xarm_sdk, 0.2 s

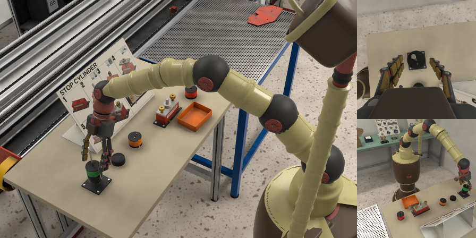R 686 425 116, -9 40 -91, 98 19 -1, 80. Base. Camera -318 938 1383, 52 -49 -70, -69 -72 -2
arm.set_servo_cartesian([686.2, 425.1, 115.5, -179.4, -24.3, 100.7])
arm.set_gripper_position(514)
base.move(0.0, 0.0, 0.0)

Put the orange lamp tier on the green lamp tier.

arm.set_servo_cartesian([690.8, 410.7, 150.6, -179.5, -24.7, 95.8])
